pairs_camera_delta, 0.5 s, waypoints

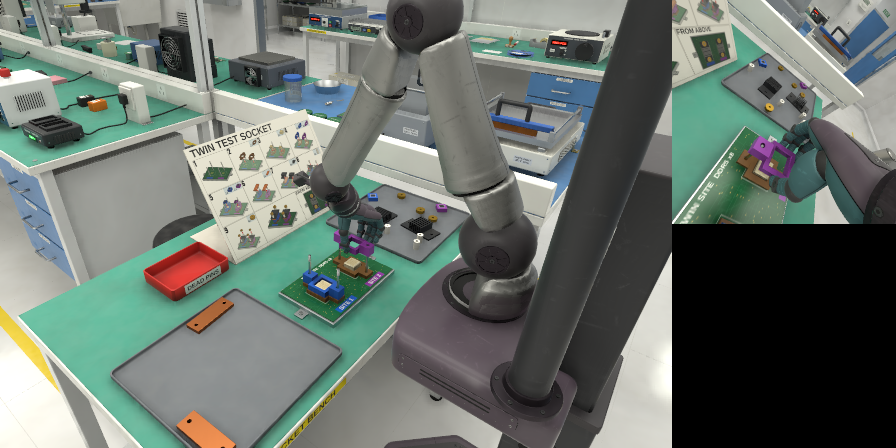R 42 42 1044, -2 84 54, 62 -41 67, 42, tips 14 19 124, 21 76 125, 4 76 126, -13 69 121, -28 72 109. Base. Camera 680, 1 -85 -53

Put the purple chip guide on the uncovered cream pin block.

position x=+0 y=+31 z=+19 rotation rx=-0.6 ry=-0.1 rz=+0.2 grip=-15 thumb thumb_x=+2 thumb_y=+25 thumb_z=-6 index index_x=-1 index_y=-15 index_z=-3 middle middle_x=+0 middle_y=-10 middle_z=-2 ring ring_x=+1 ring_y=-1 ring_z=-1 little little_x=+0 little_y=+0 little_z=+0
